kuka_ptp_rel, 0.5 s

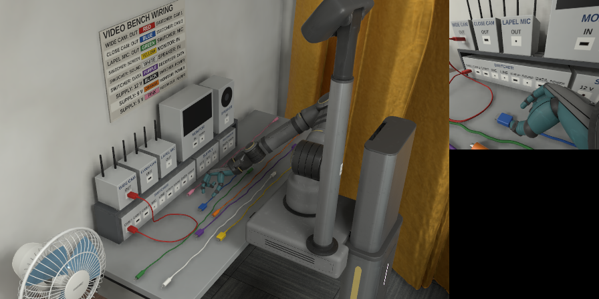R joints 86 74 56 124 1 6 -44, 432 -2 47, -1 68 -73, 100 1 0, 17, tips 13 19 104, 13 60 105, 6 36 62. Torso joints 590. Base. Camera -454 1285 1174, 46 -72 -52, -84 -54 0

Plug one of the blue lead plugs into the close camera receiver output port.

PTP_REL {A1 -3.49, A2 5.44, A3 -2.61, A4 -1.67, A5 -1.81, A6 -3.70, A7 -1.64}
GRIP(16.9)
